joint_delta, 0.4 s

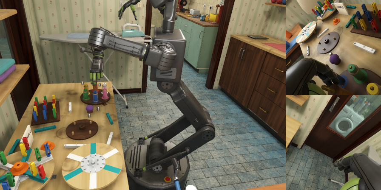R joints 45 111 4 114 114 -92 24, 288 -400 1207, 0 0 -100, 100 0 0, 96, tips 15 -12 123, 21 106 124, 4 106 125, -13 107 122, -28 104 102. L joints 104 0 -115 85 102 -104 172, 432 39 893, 0 0 -100, 4 -100 0, 27, tips 16 -26 124, 24 -68 125, 6 -68 125, -10 -40 66, -21 -39 59. Torso joints 372. Base. Camera 106 1141 1437, 2 -87 -49, -100 -6 5

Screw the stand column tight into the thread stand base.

R498501502500501500500500 L564457406468614569508494t500495500i500506500m500504499r500500500l500501500 B500500500
